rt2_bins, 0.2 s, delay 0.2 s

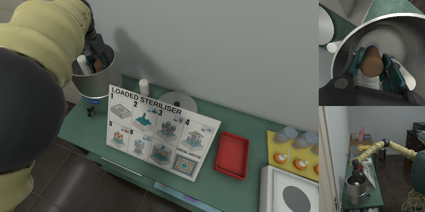R 870 137 235, 0 -1 -100, -36 93 -1, 46. Camera 537 -347 715, 49 28 -83, 49 -87 0

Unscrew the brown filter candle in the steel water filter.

0 128 128 128 128 129 213 172
